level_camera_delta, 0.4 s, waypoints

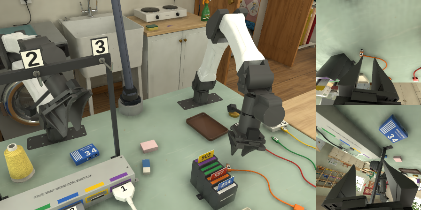R -246 466 577, 55 70 -45, 16 44 88, 75. L 251 558 589, -9 96 -27, 100 8 -5, 30. Camera 607, 0 55 84, 100 -1 0

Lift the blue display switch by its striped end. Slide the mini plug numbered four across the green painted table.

R508545521506466531500 L495504495497504500500
